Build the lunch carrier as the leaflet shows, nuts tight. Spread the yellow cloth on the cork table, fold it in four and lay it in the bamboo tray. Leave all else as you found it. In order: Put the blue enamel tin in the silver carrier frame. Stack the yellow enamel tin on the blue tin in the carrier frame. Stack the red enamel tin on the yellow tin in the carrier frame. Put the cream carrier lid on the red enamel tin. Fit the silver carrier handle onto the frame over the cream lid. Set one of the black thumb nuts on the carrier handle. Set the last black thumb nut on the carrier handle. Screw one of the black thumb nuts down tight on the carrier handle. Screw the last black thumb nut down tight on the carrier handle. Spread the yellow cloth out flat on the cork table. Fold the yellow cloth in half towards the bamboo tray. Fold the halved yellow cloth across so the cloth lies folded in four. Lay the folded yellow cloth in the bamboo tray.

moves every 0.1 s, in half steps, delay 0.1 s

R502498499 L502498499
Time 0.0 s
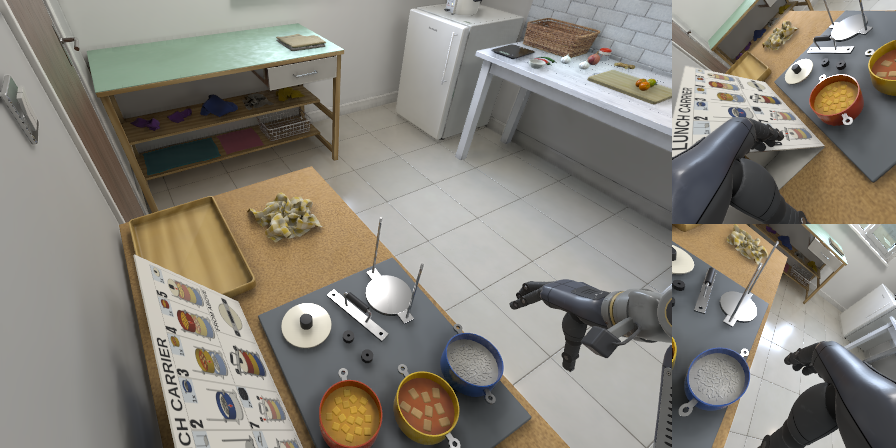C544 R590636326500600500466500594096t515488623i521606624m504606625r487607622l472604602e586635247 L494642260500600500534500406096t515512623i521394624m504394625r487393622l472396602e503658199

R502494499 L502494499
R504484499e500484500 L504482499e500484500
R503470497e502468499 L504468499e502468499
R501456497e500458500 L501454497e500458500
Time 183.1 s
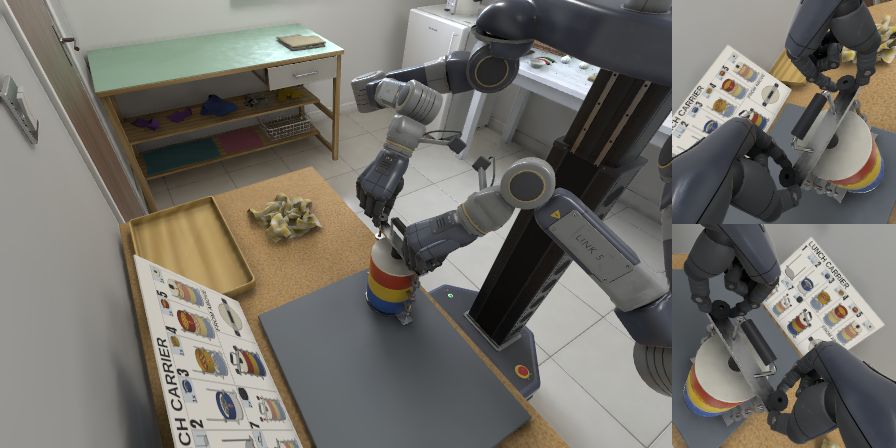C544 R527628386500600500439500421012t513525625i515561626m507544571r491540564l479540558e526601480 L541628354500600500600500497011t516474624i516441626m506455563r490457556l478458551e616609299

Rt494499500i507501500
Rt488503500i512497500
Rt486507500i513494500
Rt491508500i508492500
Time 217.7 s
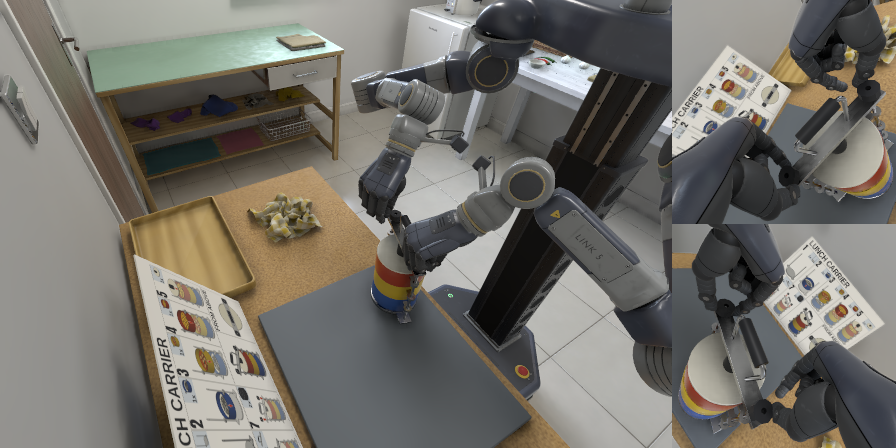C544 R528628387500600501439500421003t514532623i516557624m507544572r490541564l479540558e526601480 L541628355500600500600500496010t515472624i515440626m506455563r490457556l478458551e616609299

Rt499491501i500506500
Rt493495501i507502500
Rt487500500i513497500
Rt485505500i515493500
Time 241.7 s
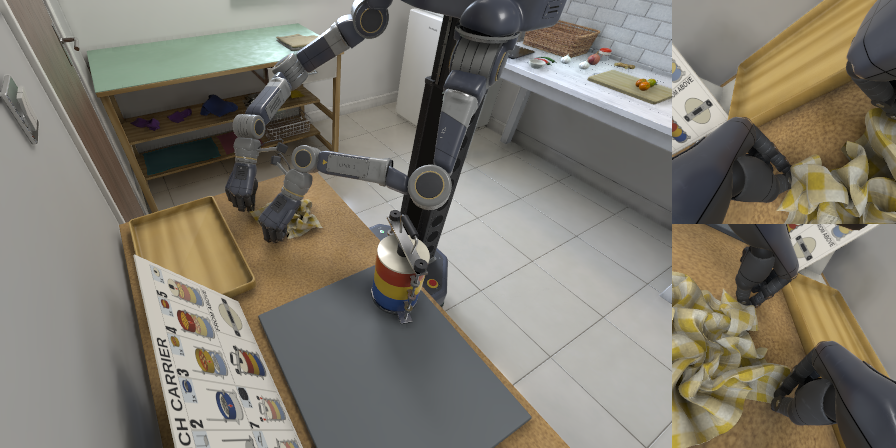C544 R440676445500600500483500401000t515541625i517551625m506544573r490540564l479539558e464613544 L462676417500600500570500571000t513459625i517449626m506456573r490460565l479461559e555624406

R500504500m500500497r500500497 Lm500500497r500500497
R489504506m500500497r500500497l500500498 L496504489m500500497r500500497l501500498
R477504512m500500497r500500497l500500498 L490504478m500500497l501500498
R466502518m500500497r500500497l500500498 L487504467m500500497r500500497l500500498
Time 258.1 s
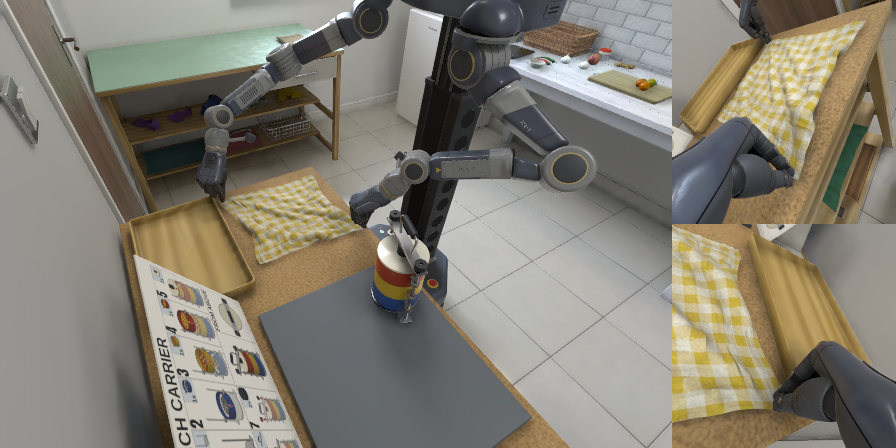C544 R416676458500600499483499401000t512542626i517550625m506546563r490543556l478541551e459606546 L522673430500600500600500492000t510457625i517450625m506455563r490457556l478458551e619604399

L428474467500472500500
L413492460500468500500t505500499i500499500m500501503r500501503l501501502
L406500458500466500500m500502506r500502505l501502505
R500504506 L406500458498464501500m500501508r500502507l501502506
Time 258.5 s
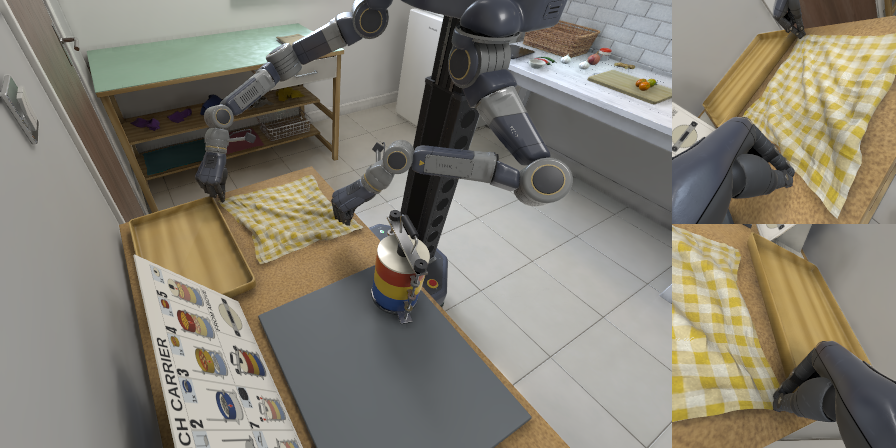C544 R416676458500600499483499401000t512542626i517550625m506546563r490543556l478541551e459606546 L507665422500600500599500511000t510458625i517450625m506455564r490457556l478458551e607614398

L406500458498464501500m500500507r500502506l500502505e401540506
L405498456498464501500r500501504l500501504e397522501
L404498454498462501500m500500503r500501503e396510499
L404500454498462501500r500500502e396498499
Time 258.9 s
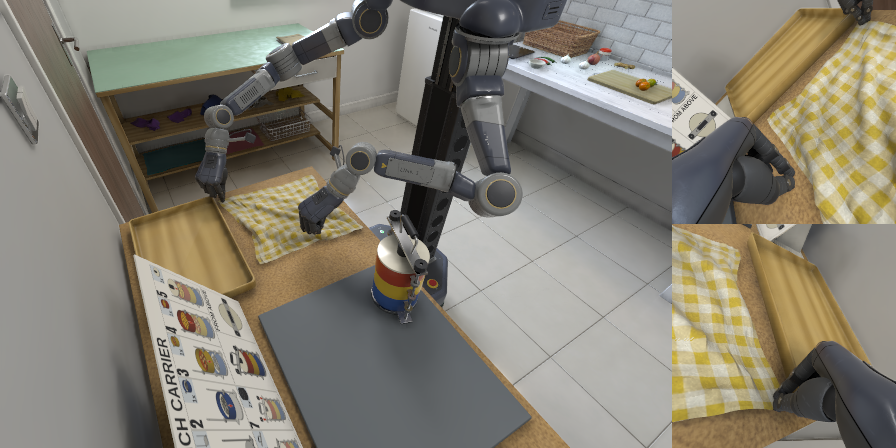C544 R416676458500600499483499401000t512542626i517550625m506546563r490543556l478541551e459606546 L486665413501600501593499537000t512461625i517451625m506456572r490460564l478461558e586623399

L405500456496464501500e396486499
L405500456497466503500t503497499e398478503
L413508462499468503500e406478509
L430520467499472503500i500498501e420482514
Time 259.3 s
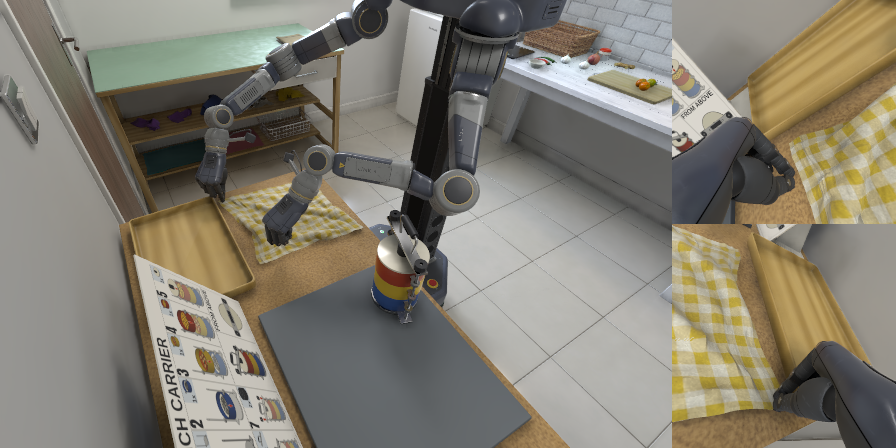C544 R416676458500600499483499401000t512542626i517550625m506546563r490543556l478541551e459606546 L466666403501600501579499561000t512461625i517451625m506456574r490460566l479461559e564620399

L457536479497482503500i500497501
L480544490
L494538496t503494499i501502499r500500499
L499526498t503493498i501504498m500500498r500500498l500499498
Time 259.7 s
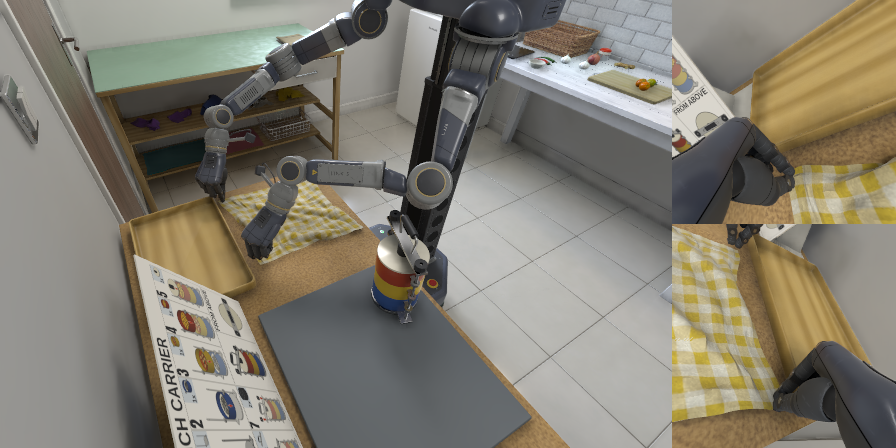C544 R416676458500600499483499401000t512542626i517550625m506546563r490543556l478541551e459606547 L456673398500600501570499571000t512460624i517449626m506456574r490460566l479461559e553619402

L502512499t503495499i501503499m500500497r500500497
Lt503492499i501506498
Lt504485497i501509496m500500497r500499498l501500498
Lt504483496i501512495m500500497r500500497l501499498
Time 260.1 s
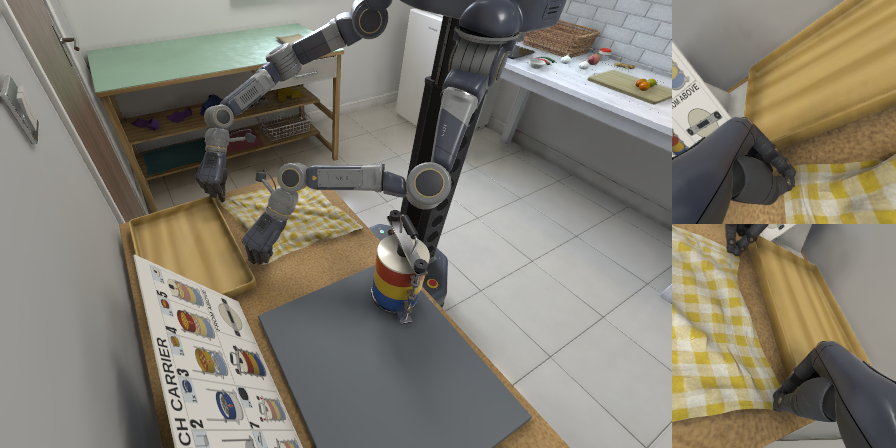C544 R416676458500600499483499401000t512542626i517550625m506546563r490543556l478541551e459606547 L455676398499600500570500571000t512460624i518451625m506456572r490460564l478460557e553620403

L502504499m500500497r500500497l501499498
Lt504484495m500500497r500500497l500499498
Lm500500497r500499497l500500498
Lm500500497l500500498
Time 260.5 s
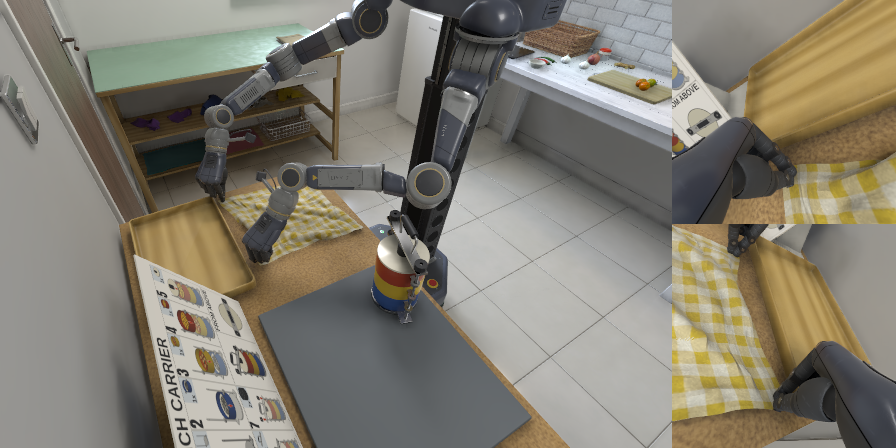C544 R416676458500600499483499401000t512542626i517550625m506546563r490543556l478541551e459606546 L455676399499600500570500571000t512457625i520451625m506456568r490459560l479459555e553620403

Lm500500497r500499497l500499498
Ll500499498
L501504491m500499498r500499498l500499498
R500504506 L504504480m500499498r500499499
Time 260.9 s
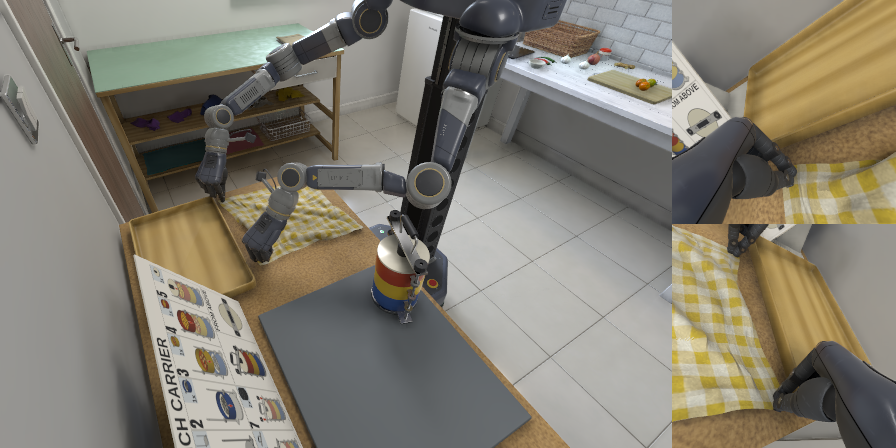C544 R416676458500600499483499401000t512542626i517550625m506546563r490543556l478541551e459606546 L455676399500600500570500571000t511457625i520451625m506456565r490459557l478459553e553620403

R498504507 L504504469r500499499
R499504509 L506504468
L506504475
L505504484
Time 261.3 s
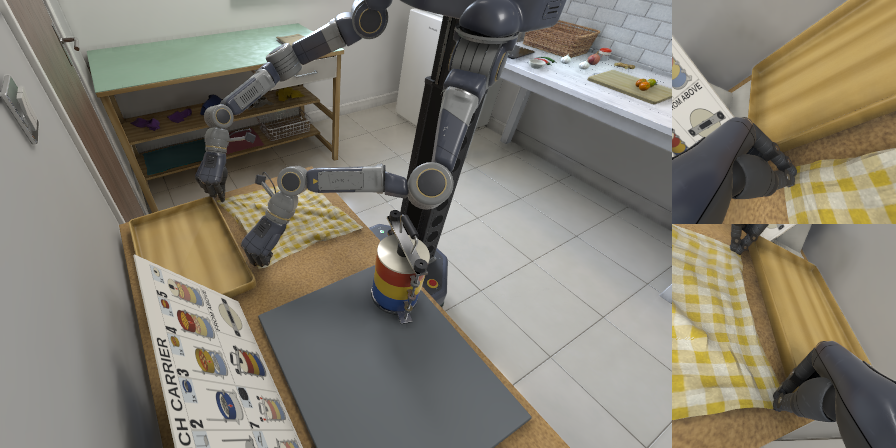C544 R416676458500600499483499401000t512542626i517550625m506546563r490543556l478541551e459606547 L456676395499600501571500571000t513457625i520451625m506455563r490457556l478458551e554620403

hold
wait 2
Rt503501499i500501500m500499503r500499503l501499502
Rm500498507r500498506l501498505
Rt503500498i500501500m500498508r500498507l501498506
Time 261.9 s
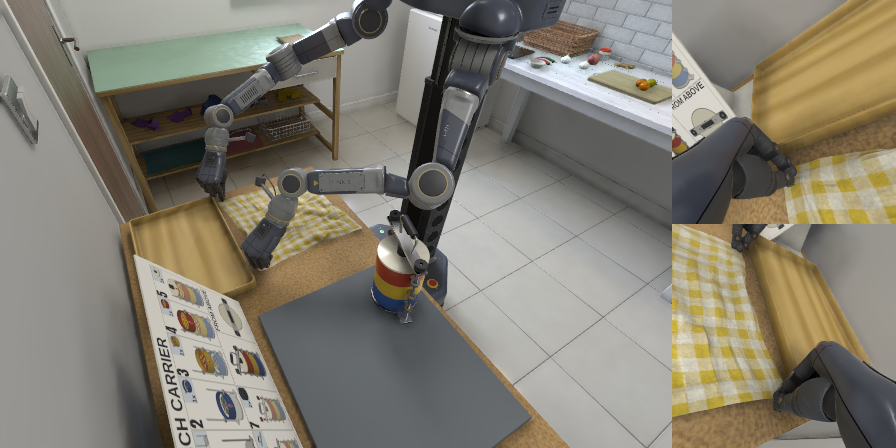C544 R416676458500600499483499401000t512542626i517550625m506545563r490542556l478541551e459606547 L456676393499600500570500571000t512457625i520451625m506455563r490457556l478458551e554620402

Rt502501499i500501500m500499507r500499506l500499505
Rt502501499m500500505r500500504l500500503
Rl500500502
Rr500500502
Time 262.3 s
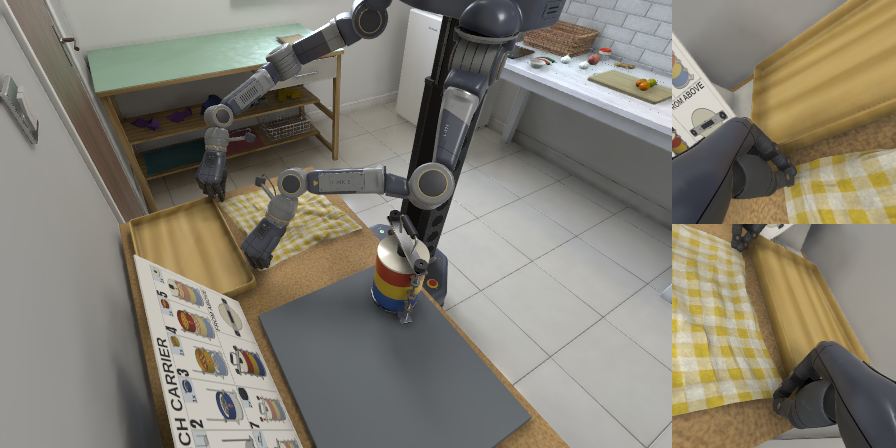C544 R415676458500600499483499401000t513540625i517550625m506543572r490540564l479539558e459606547 L456676393499600500570500571000t512457625i520451625m506455563r490457556l478458551e554620402

Rm500500501
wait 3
Ri501502500
hold
hold
Rt501502499i500501500
hold
Rm500500499r500500499
Rt503515496i502489495m500500497r500500497l501500497
hold
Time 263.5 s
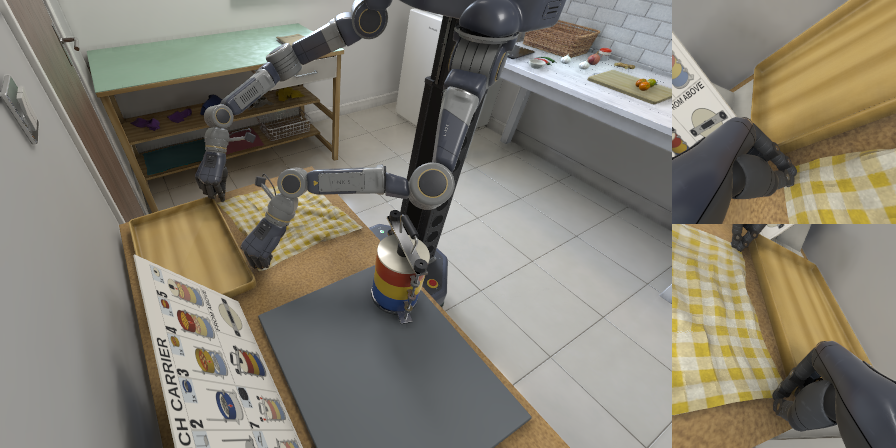C544 R415677459500600499483499401000t513540624i518550625m506543574r490540566l479539559e460606547 L456676393499600500570500571000t512457625i520451625m506455563r490457556l478458551e554620402

Rt503516496m500500497r500500497
Ri498492496m500500497r500500497l501500498
Rt503515496m500500497l500500498
Rt502500499i496505501m500500497r500500497
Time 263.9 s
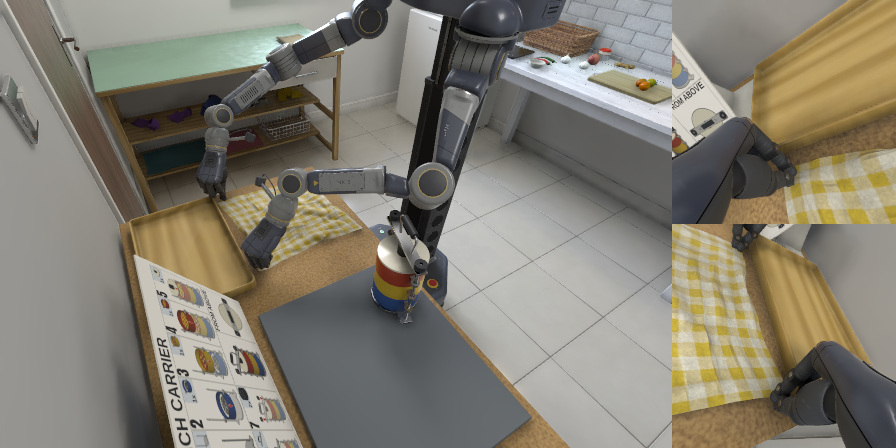C544 R416676459500600499483500401000t512542625i520547624m506543569r491540562l479539555e459606547 L456676393499600500570500571000t512457625i520451625m506455563r490457556l478458551e554620402

Rt503499499i498505501m500501500r499501500l500501500
Rt503502499i500500499m500500503r499500502l500500502
Rt503512497i502490496m500500502r500501502
R503496501t504515496i502487495m500500498r500501498l500501499 L504498494
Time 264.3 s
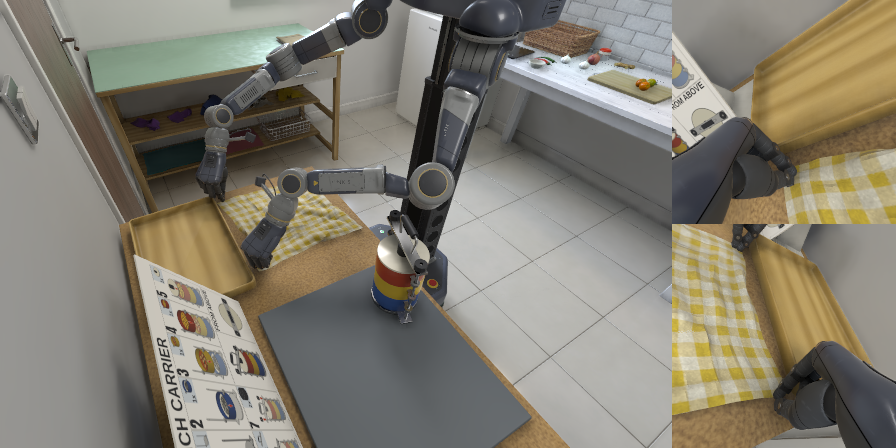C544 R416677459500600499483500401000t512541624i518551625m506544570r490540562l479540556e459606547 L456676393499600500570500571000t512457625i520451625m506455563r490457556l478458551e554620402

R503474501t504515496r500500497l501501498 L505474496e498488488
R509450503m500500497r500500497 L509450501500502500500
R532444514500502500500m500500497r500501497l500501498 L529444518500510500500t505486496
R558454527500506500500t504511497i498492497m500500497r500501497l500500498e501478559 L551454533500520500500
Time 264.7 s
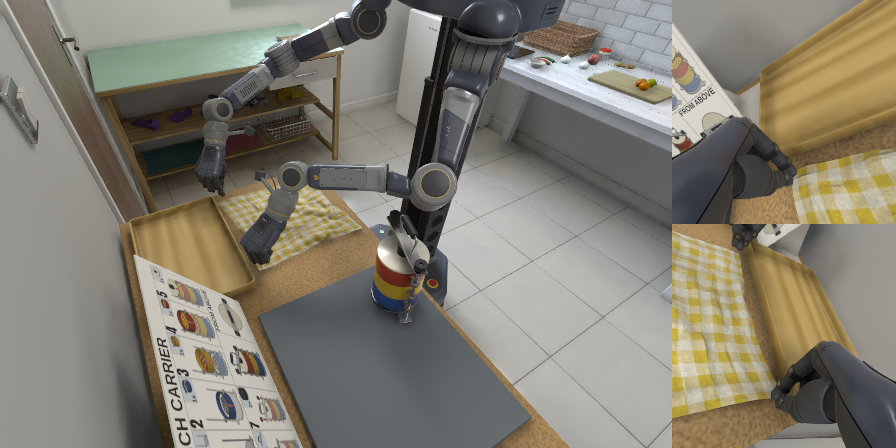C544 R417670459500600500483500402000t511545624i521550625m506544567r490541559l479540554e458604550 L457670393500600500571500570000t511456625i520451625m506455563r490457556l478458551e555618400

R578472537500510500500t505508497l500500498e508484569 L572474545500528500500
R592492541500510500500t504507497i498492497m500501498r499501499l500501499e517496568 L585494552499534498500t504501499i497499500m500501504r500501503l501502503
R596500541500510500500t504501499i499497499m500500501r500500501l500500501 L590502554499536498500m500502507r500502506l501502505e592520503
R596500541502510499500i500498499m500500503r500500503l500499503 L589500557502536499500m500501508r500502507l501502506e592512505
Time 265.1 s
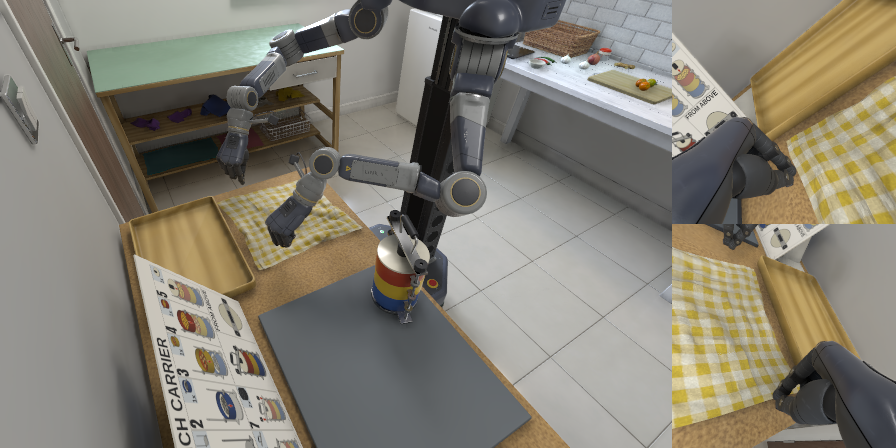C544 R431665466499600500477499403000t510544624i518550625m506544564r490542557l479541552e460601565 L471665402500600500583501556000t511457625i519450625m506455563r490458556l478458551e570622399

R596500541501510497500m500499505r500499504 L589500557502538499500t504495498i500505498e591506507
R598500541499510498500t504504498i501497499l501499502 L591502556501538497500t504493498m500500501r500500501l500500501e589498508
R596500541500510500500 L591500556502536499500m500500499l500500499e588484504
R596500541502510499500 L591500556500536500500t504494498m500500498r500499498e586472498
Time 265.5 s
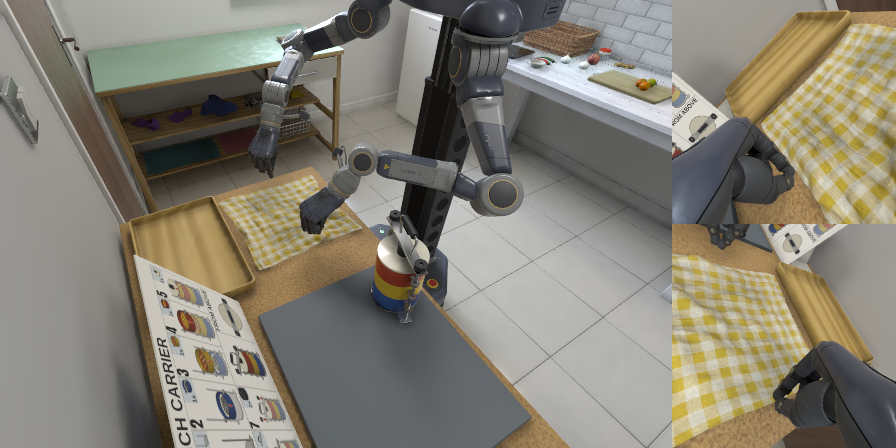C544 R452665475500600500469500405000t511542624i518551625m506544568r490541560l478540555e468604578 L490665414500600500595500531000t512459624i517450625m506456571r490460563l479460557e591624401

R594500542502510499500 L590502554499536498500t503495498i501504499l500500499e582460493
R592502541500510500500i500498499m500500499 L588506555501536497500i501503499m500500499e575448490
R582514536500510500500 L580516549501534497500m500500499l500500499e564448491
R567528528502508499500t503504499 L563528538502528499500
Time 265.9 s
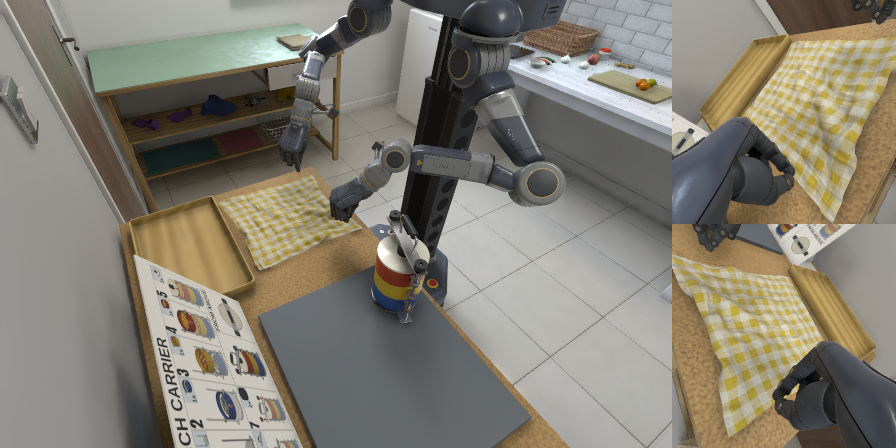C544 R472666485499600500462499408000t511542623i518550625m506544569r490541561l479540555e482612588 L508665426499600499600501505000t512459624i518449625m506456569r490459561l478460556e609616401

R542540518502504499500 L537542523502516499500
R517544507 L516548509t503496499
R505538503t503503499 L505540503
R501526502 L503526501
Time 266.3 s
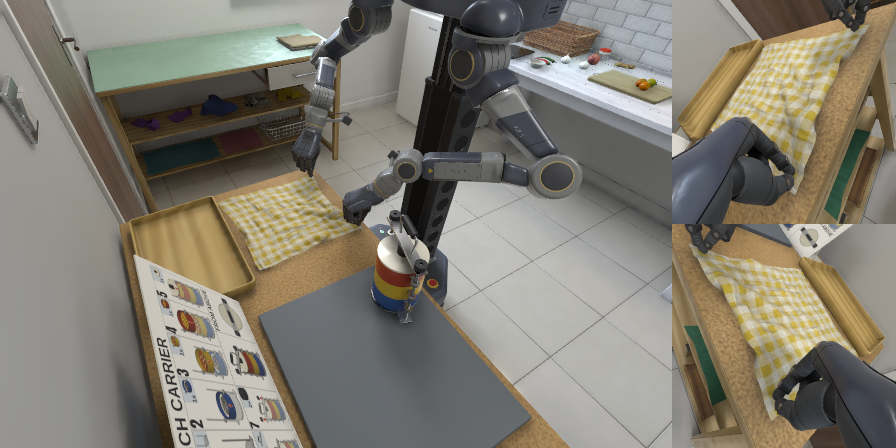C544 R482674489500600500458500409000t511542623i518550625m506544568r490541561l479540555e491617591 L517674431500600500600500492000t512459624i518449625m506456568r490459561l478460555e616612402

R501512502i500499500 L503512501
Rt503505499i501495498 Lt503493499i501506498
Rt504513498i501491497r500500499 Lt503487497i501510496r500500499
Rt504515497i501489495m500501498r500501498l500501498 Lt504485496i502513495m500500497r500499497l501499498
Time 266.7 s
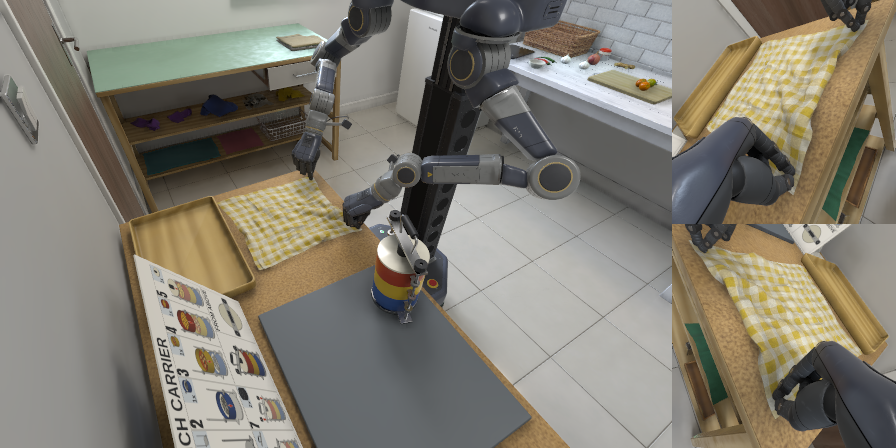C544 R482677489499600500458500409000t511542623i519550625m506544568r490541561l479540555e492617591 L517676431499600500600501492000t512458624i518450625m506456568r490459561l478460555e616612402

Rm500500497r500501497 Lt504485496
Rt505514496i500489495l500501498 Lm500500497l501499498
Rm500500497r500501497l500501498 Li498509496m500499498r499499498l500499498
Lm500499498r499499498
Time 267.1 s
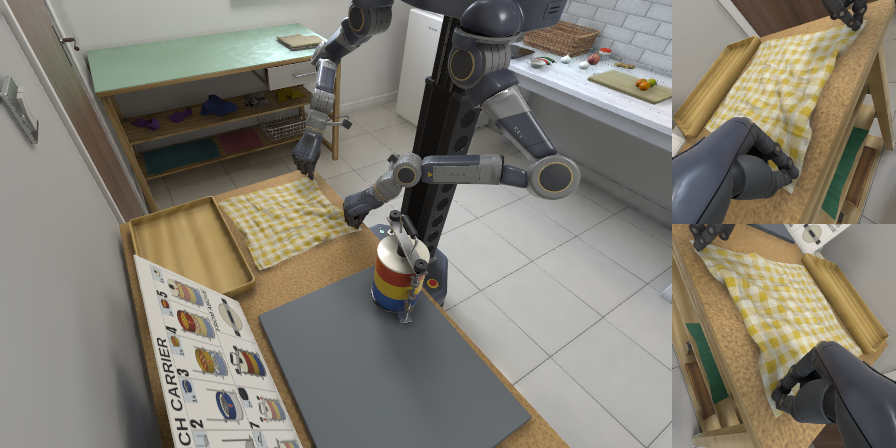C544 R482677489500600500458500409000t510544624i520549625m506544565r490542558l478541553e492617591 L518677432500600500600500492000t511454624i522455624m506456565r490458558l479459553e616612402

Rt506514496i500488495m500501498 Lt505489497i497508496m500499498
Rl500500499 Lm500500498
Lr500500499l500500499
R499502504 L504502494
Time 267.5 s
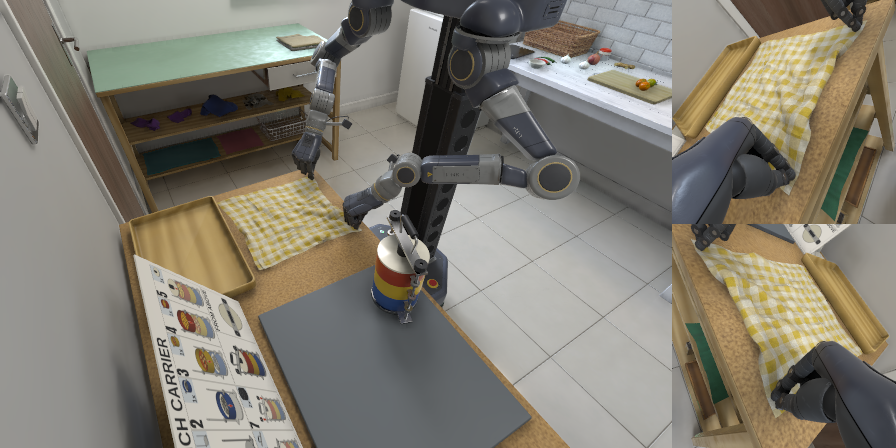C544 R482677489500600500458500409000t511545625i521548625m506545563r490543556l478542551e492617591 L518677432500600500600500492000t508453624i518454624m506454564r490457557l478459552e616613402

R497504516t505513496 L510502492
R495504523 L514502491
R494504527 L514502491t508489497
R496504525i498488495 L513502494
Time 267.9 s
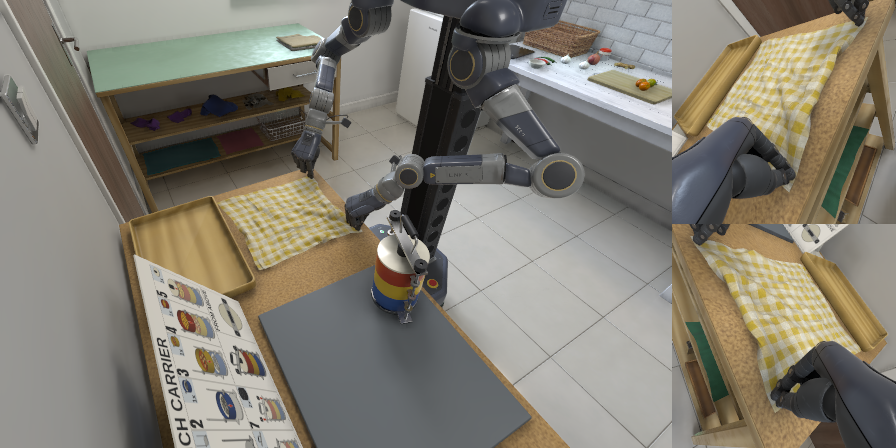C544 R482677491500600500458500409000t511547624i521549625m506545563r490543556l478541551e492615593 L519677430499600500600501492000t508453624i517454624m506454564r490457556l478459551e618611402

hold
hold
hold
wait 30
R501476502
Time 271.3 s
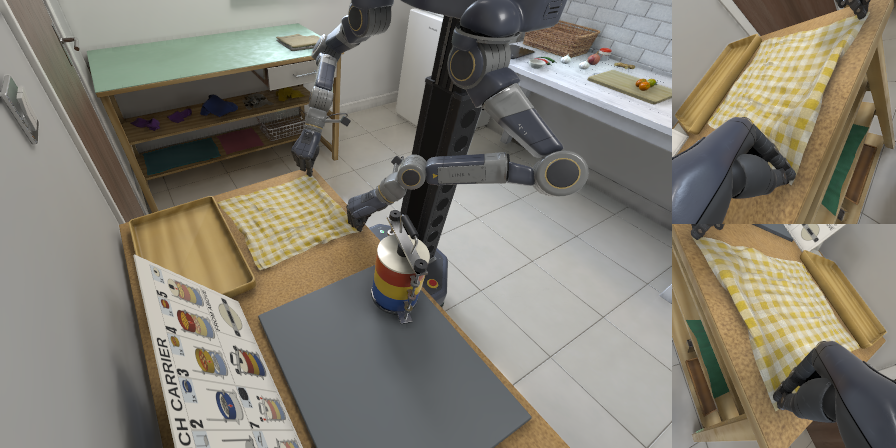C544 R481677493500600500458500409000t509546624i517550625m506545563r490543556l478541551e493613595 L520677430499600500600501492000t508453623i518454624m506454564r490457556l478459551e619610402

R506452492
R526458464
R544482437
R553494421
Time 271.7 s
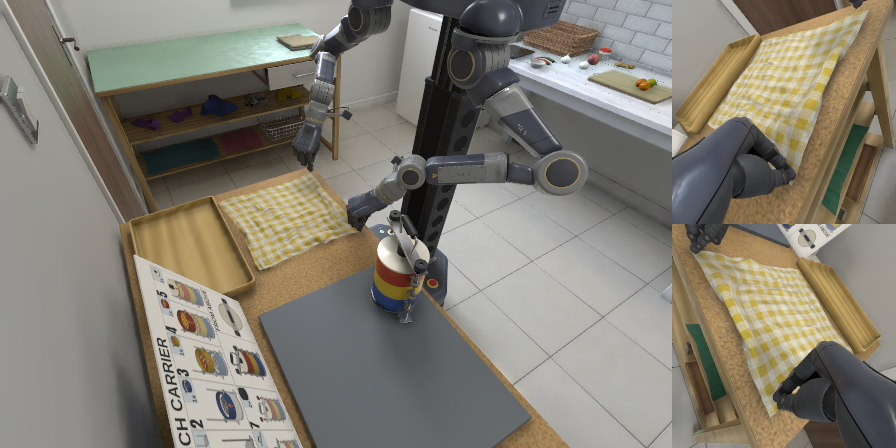C544 R483670490500600500458500409000t508545624i517549625m506545563r490543556l478541551e491615593 L520677430500600500600500492000t507453624i518454624m506454564r490457556l478459551e619610402

R557498418t507498500i500502500m500499503r500499502l501499502e520582409
R554498423m500498506r500498505l501498505
R548500431m500498508r500498507l501498506
R538512445t506508498i500493498m500500503r500500503l500500502
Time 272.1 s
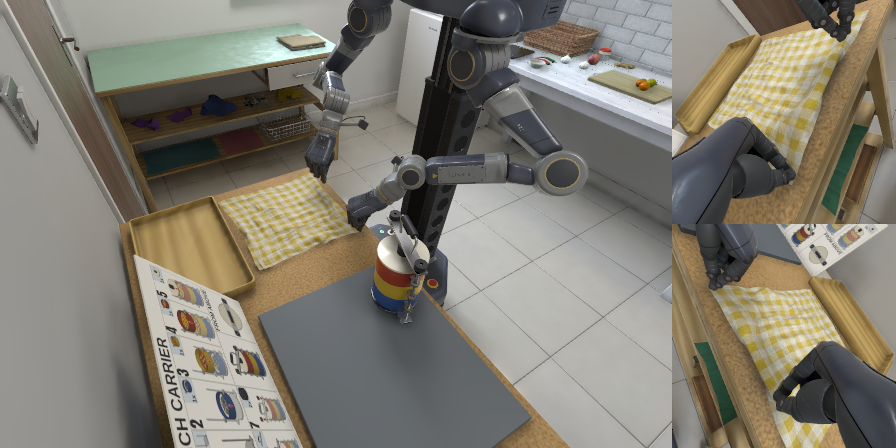C544 R495669473500600500458500409000t509543624i517550625m506544566r490542558l478540553e495631574 L520677430500600500600500492000t508453623i518454624m506454564r490457556l478459551e619610402

R526524459t505506499i500496499m500500499r500501500
R504528473t505505499
R483524482t505501500i501500500m501500500l501500500
R475514487t505500500i500503501m500500503r500499502l501499502
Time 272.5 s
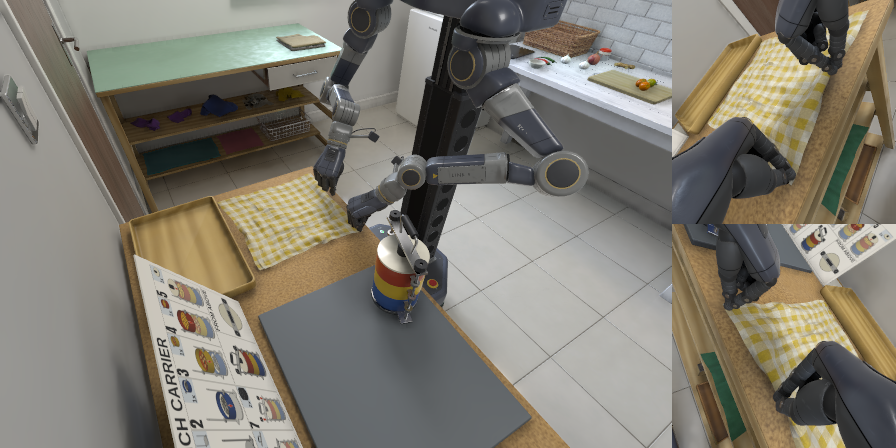C544 R500674463500600501458501409000t509542624i517548625m506544568r490542561l478540555e500638563 L520677430499600500600501492000t508452623i518454624m506454564r490457556l478459551e619610402

R477506489t506511498i502494498e512506492
R482506491t506516496i502489496m500500499r499500500l500500499e513506494
R485508492m500500497r500500497
R492506496t506515496i500489495
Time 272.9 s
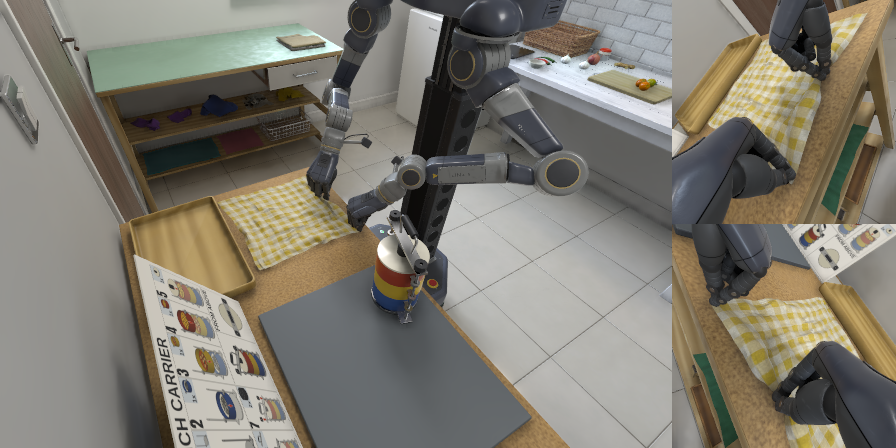C544 R495676461500600500458500409000t510544625i520548625m506544570r490541562l479539556e502639562 L520677430499600500600501492000t508453623i518454624m506454564r490457556l478459551e619609402

R500504500m500500497r500501497l501501498
R509504508m500500497r500501497l501501498
R517502513m500500497l500501498
R524502515m500500497r500501498l500500498
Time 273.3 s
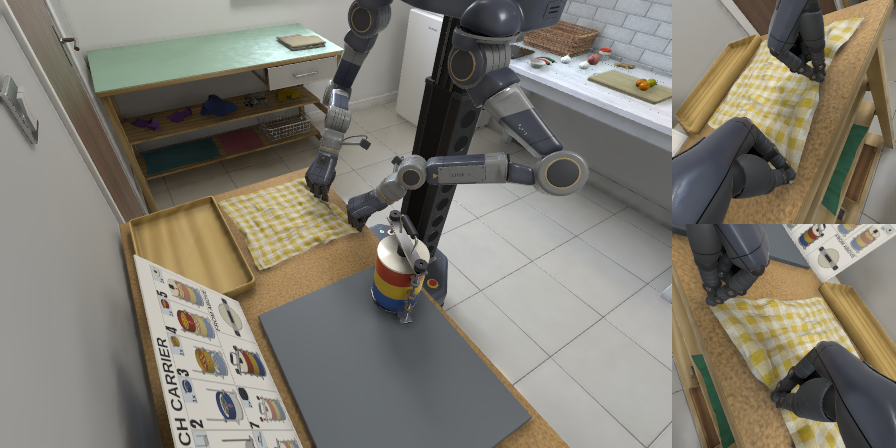C544 R495677460500600500458500409000t510546624i520548625m506545567r490542559l479541553e503639561 L520677430499600500600501492000t508453623i518454624m506454564r490457556l478459551e619610402

R525502517m500500497r499501498l500501498
R516502511m500500497
Rm500500497l500501499
R505502503t505498501i496503501m500499498r500500501l500500501
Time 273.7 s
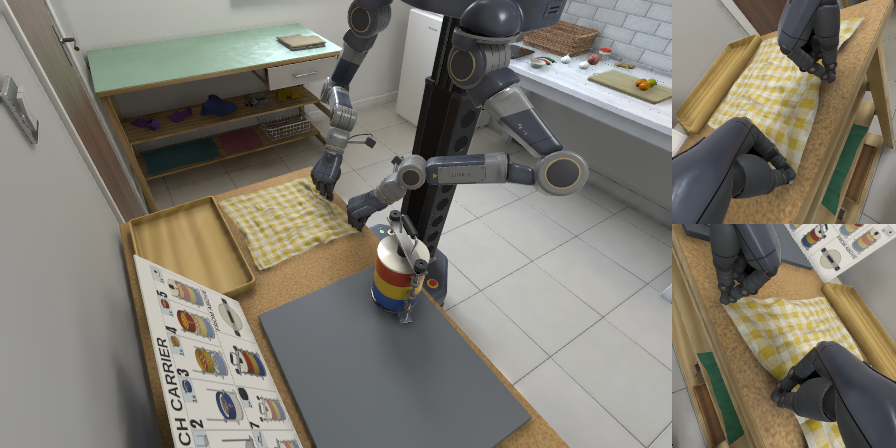C544 R499677463499600500458500409000t510547624i520548625m506546566r490543556l478541551e501638564 L520677430499600500600501492000t508453623i518454624m506454564r490457556l478459551e619610402

Rt506496501i497503501m500498502r500499504l501498504
Rm500497505r500498506l501498506
Rm500498506r500498506l501498506
Rt507503499i500495499m500499505r500499505
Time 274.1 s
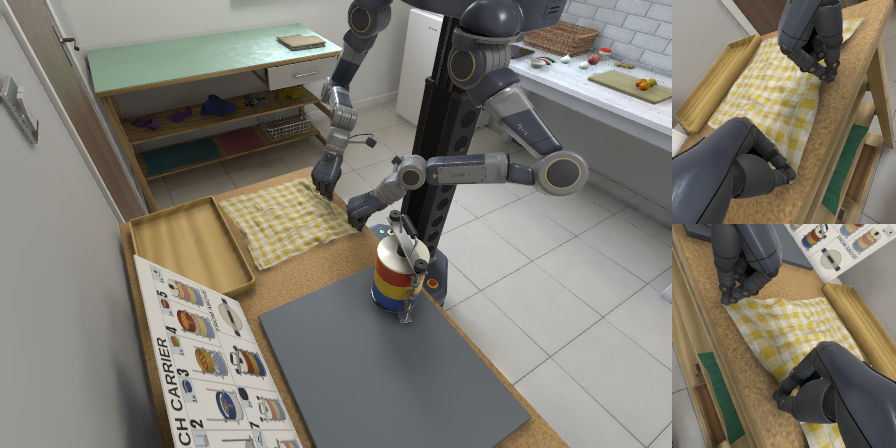C544 R499677462499600500458500409000t509545624i517550625m506544568r490541561l479540555e501638564 L520677430499600500600501492000t508453623i518454624m506454564r490457556l478459551e619610402

Rt507502499i500496499r500500502l500500501
Rt507505499i500495498
Rt507508498i501493497m500500497r500500497l500500498
Ri501492497l501501498
Rl501501498
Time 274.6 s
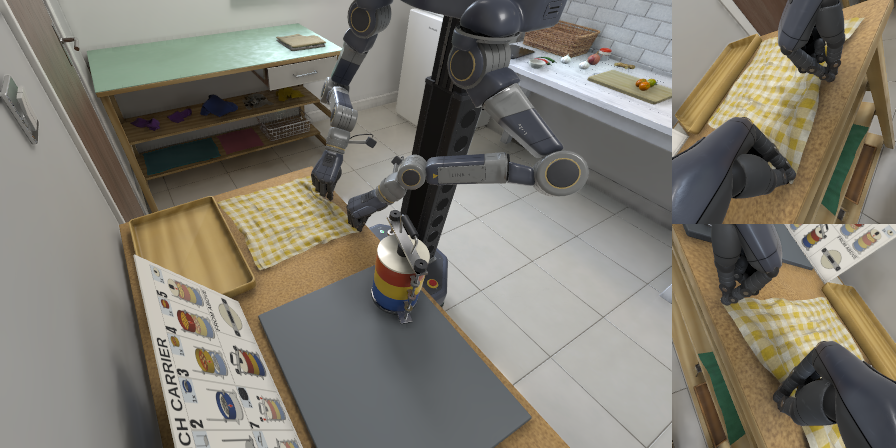C544 R499677462500600500458500409000t508545623i517548625m506543572r490541564l478539558e501638564 L520677430499600500600501492000t508453623i518454624m506454564r490457556l478459551e619610402

Rm500500497r500500497l501501498
Rt508506499i501496499m500500497l500500498
Rt508505499r500501498l500500498
Rt507498501i499503501m500500501r500501501l500500501
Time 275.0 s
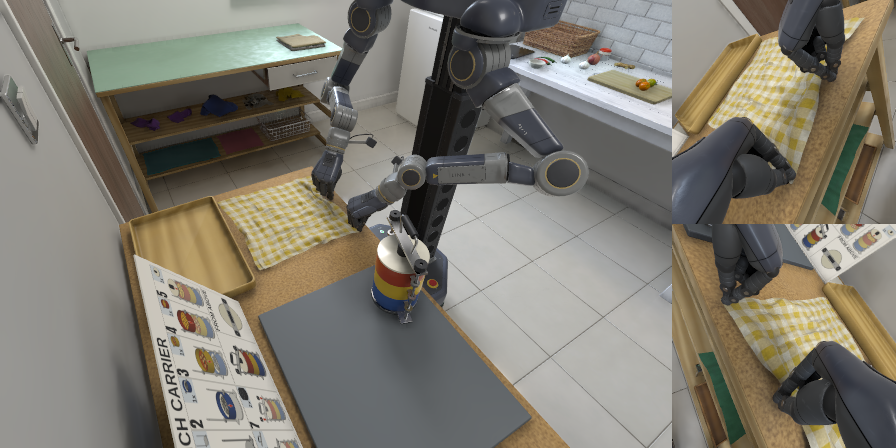C544 R499677463500600500458500409000t508545623i517548624m506543567r490541560l479540554e501638564 L520677430499600500600501492000t508453623i518454624m506454564r490457556l478459551e619610402

Ri499503501m500500504r500500503l500499503
Rm500500505r500499505l501499504
Rt507501501i500499500m500500505
Rt507503500i500498499m500500502
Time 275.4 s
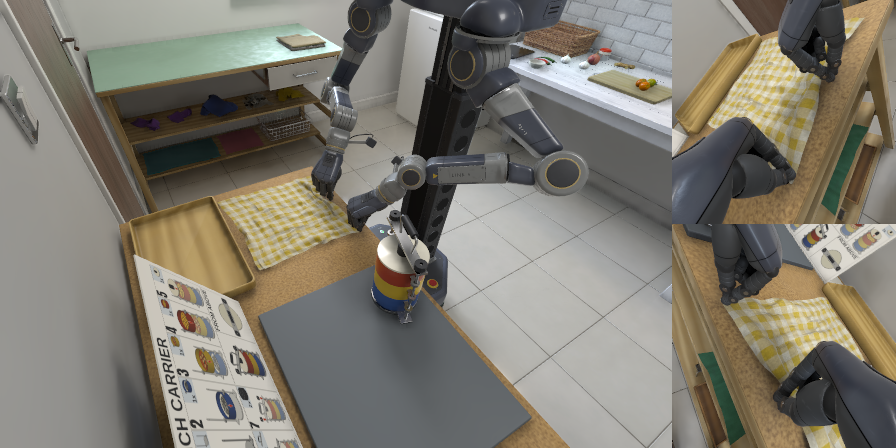C544 R499677462500600500458500409000t508544623i517549625m506543570r490541562l478539557e501638564 L520677430499600500600501492000t508453623i518454624m506454564r490457556l478459551e619610402

Ri500497499
Rt508506498i501494498m500500498r500501498l500500499
Rt507507498i501493498m500500497r500500497l500500497
Rt507501500i500501500m500500497
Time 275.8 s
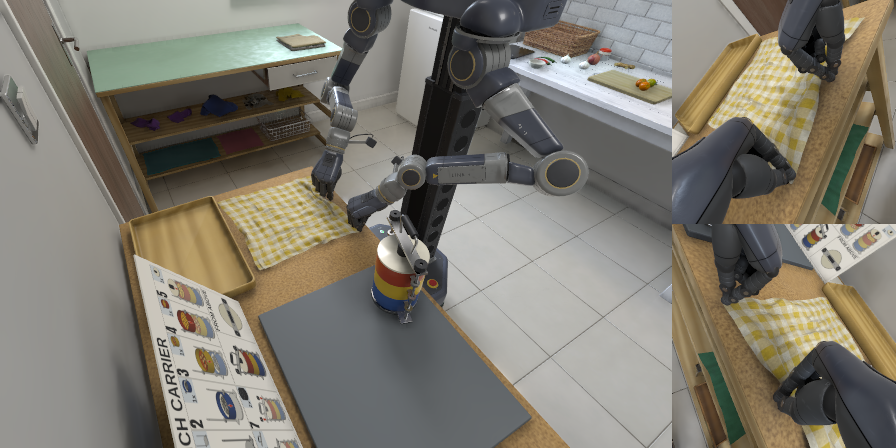C544 R499677463500600500458500409000t508545624i517549625m506543572r490540564l479539558e501638564 L520677430499600500600501492000t508453623i518454624m506454564r490457556l478459551e619610402

Rt507499501i499503501m500500499r499500500l500501500
Rt508507498i501494498m500500501r500500501l500500502
Rt508510497i501492497m500501498r500501499l500501499
Rt508508498i501493497m500500497r500500497
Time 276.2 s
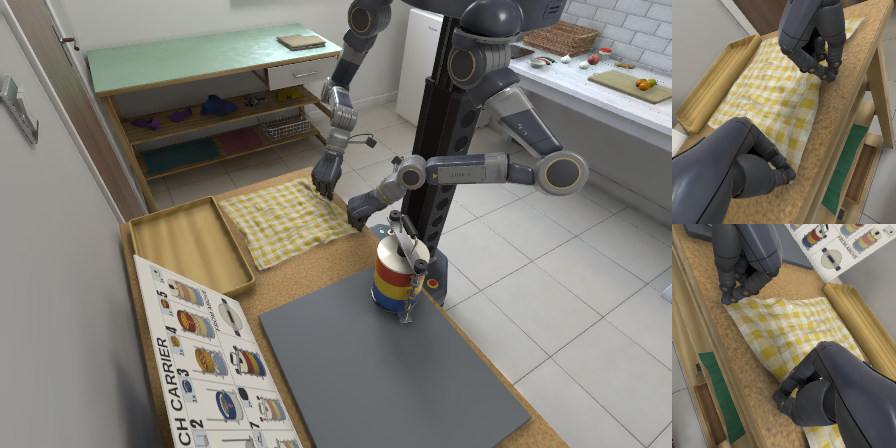C544 R499677463500600500458500409000t508544623i517549625m506543569r490540562l479540556e501638564 L520677430499600500600501492000t508453623i518454624m506454564r490457556l478459551e619610402

Rt507499501i499503501m500500499r500501499l501500499
Rt508508498i501495498m500500502r500500502l501499501
Rt508509498i501493498m500501500r500501500l500500499
Rt508508498i501493498m500500497r500501498
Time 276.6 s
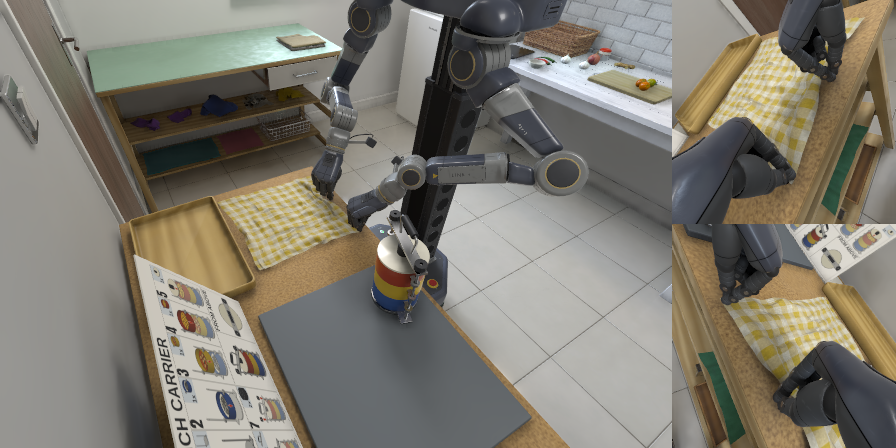C544 R499677463500600500458500409000t508544623i517548625m506543569r490541561l479540555e501638564 L520677430499600500600501492000t508453623i518454624m506454564r490457556l478459551e619610402

Rt507500501i499502501m500500497l500501498
Rt507498501i499504501m500500501r500500501l501500501
Rt507500501i499502501m500500505r500499504l501499503
Rt508508498i501493498m500500502r500499501l500500501
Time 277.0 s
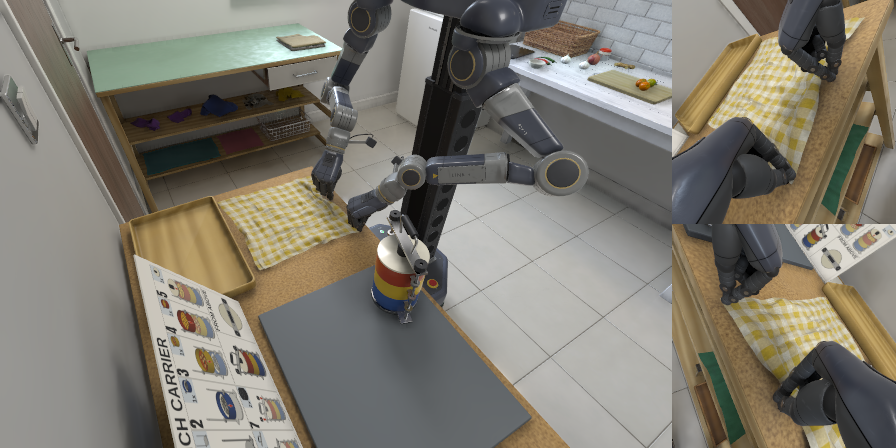C544 R499677463500600500458500409000t508545623i517548625m506544566r490542560l478540554e501638564 L520677430499600500600501492000t508453623i518454624m506454564r490457556l478459551e619610402

Rt507509497i501492497m500500498r500501497l500501498
Rt507499501i500502501m500500497r500501498l500501498
Rm500500501r500500501l501499501
Rm500500504r500499504l500499504
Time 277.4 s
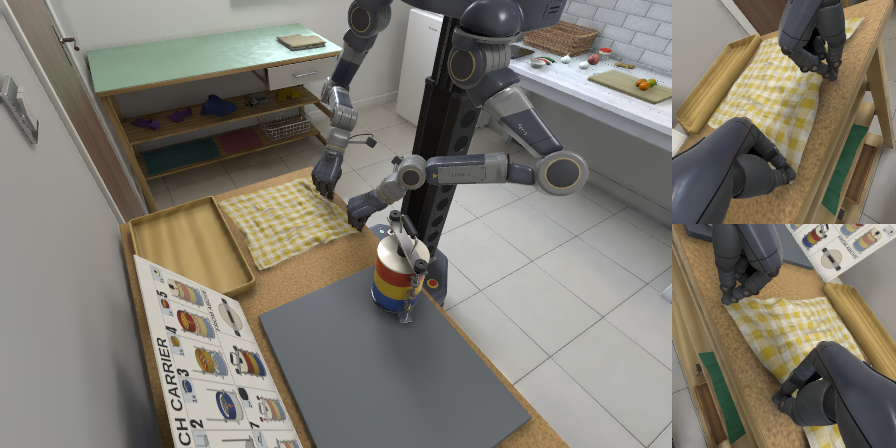C544 R499677463500600500458500409000t508544623i517546624m506544567r490542560l478541554e501638564 L520677430499600500600501492000t508453623i518454624m506454564r490457556l478459551e619610402

Ri499502501m500500505r500499504l500499504
Rm500500504r500499503l500500503
Rt507501500i499500500m500500503r500499502
Rt507508498i501493497m500500499r500500499l501500499
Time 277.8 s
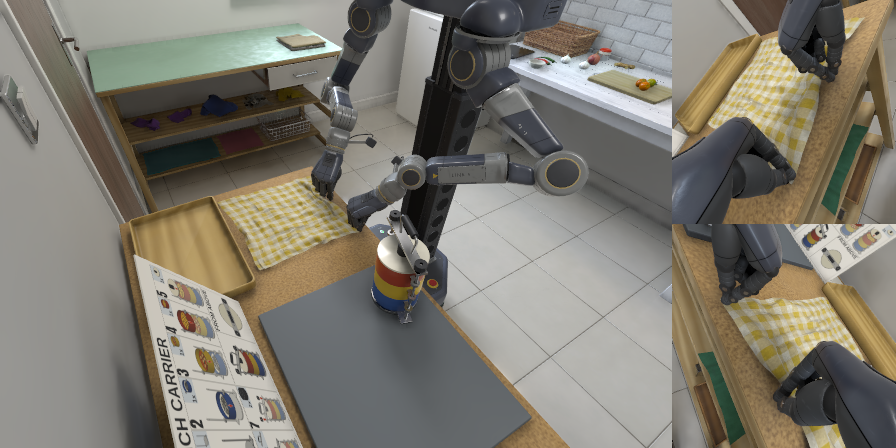C544 R499677463500600500458500409000t508544624i517549625m506544572r490541564l478539558e501638564 L520677430500600500600501492000t508453623i518454624m506454564r490457556l478459551e619610402

Ri501492497m500500497r500500497l501500497
hold
Rt508509498m500500497r500500497l500500498
Rt508507498i501495498m500500497r500500497l500500498
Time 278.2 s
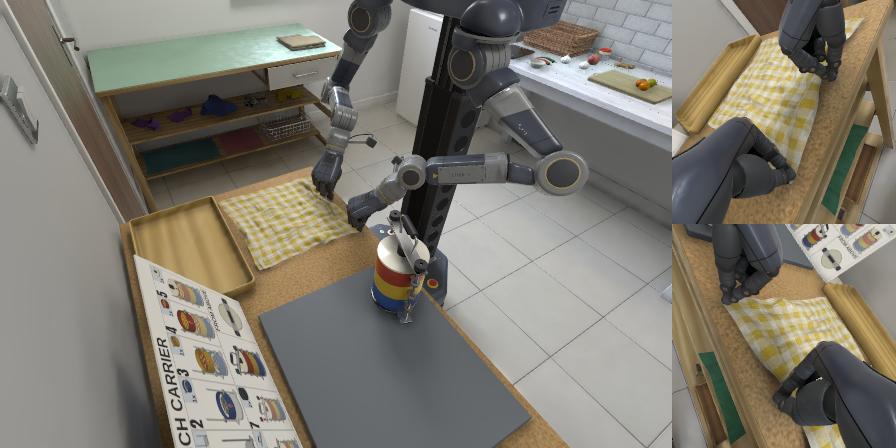C544 R499677463500600500458500409000t508545623i517547624m506544571r490540562l479540556e501638564 L520677430499600500600501492000t508453623i518454624m506454564r490457556l478459551e619610402

Rm500500497l500500498
Rt508506499i501496499m500500497r499501498l500501498
Rt508508498i501495498
Rt508507498m500501498r500501499l500501499
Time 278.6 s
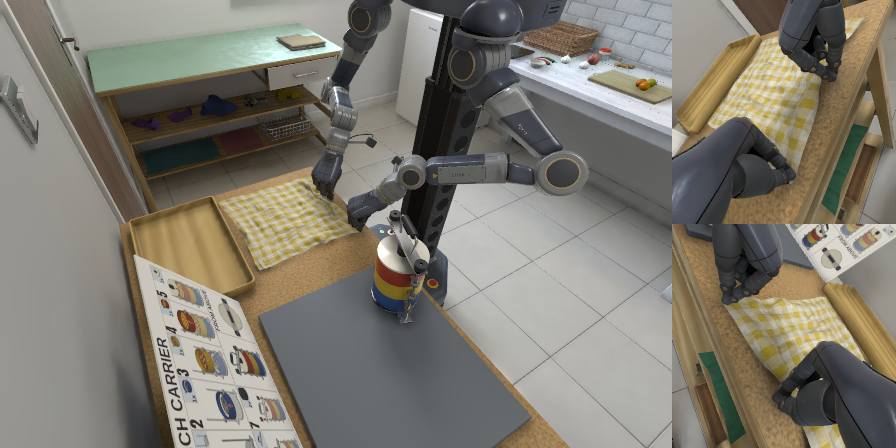C544 R499677463500600500458500409000t508545623i518547624m506544567r490540559l479540554e501638564 L520677430499600500600501492000t508453623i518454624m506454564r490457556l478459551e619610402

Rt507498501i499504501m500500502r500501501l500500501
Rm500500505r500500504l501499503
Rt507499501m500499506r500499505l501499505
Ri499503501m500500505r500499505
